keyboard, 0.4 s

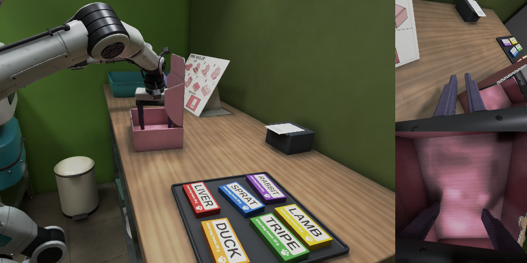R -142 339 853, -2 97 24, -100 0 -10, 89. L -93 233 1030, 57 62 -54, -11 -59 -80, 18. Base. Camera 358, 2 37 93, 100 -5 0

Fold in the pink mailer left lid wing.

R> f18 s6 q2 L> a8 f2 s17 k1 e1
